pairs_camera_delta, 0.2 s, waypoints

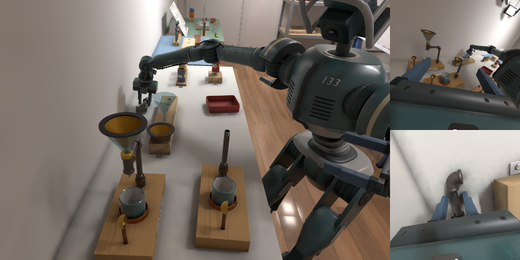R -250 -137 1436, -15 77 62, 98 18 2, 35. L 284 43 561, -76 -30 57, 64 -44 63, 110. Base. Camera 669, 3 -85 -53

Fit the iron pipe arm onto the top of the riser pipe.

R: position x=-1 y=+2 z=+1 grip=-35 | L: position x=+0 y=+0 z=+0 | base forward=+0 left=+0 turn_left=+0.0
